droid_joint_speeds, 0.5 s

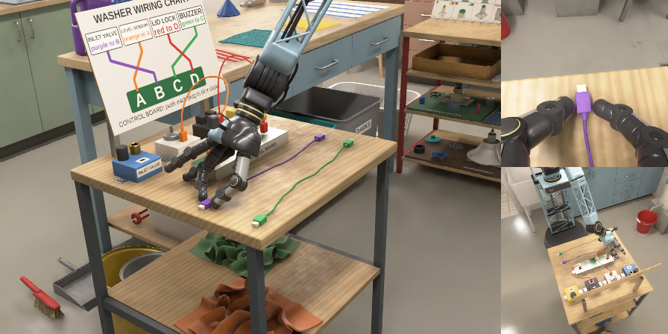R joints -2 54 4 95 66 37 -40, 804 233 24, 15 61 -78, 98 -22 2, 20, tips 0 -23 176, 30 125 156, 0 20 178, -30 124 158. Torso joints 566. Base. Camera 40 1140 619, 53 -74 -41, -82 -57 -5

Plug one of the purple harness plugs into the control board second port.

[0.00, 0.01, 0.00, 0.00, 0.00, -0.01, -0.01, 1.00, 0.000, 0.005, -0.002, 0.000, -0.006, 0.006, 0.000, -0.012, -0.004, 0.000, -0.003, 0.002, 0.000, 0.000, 0.000, 0.000]
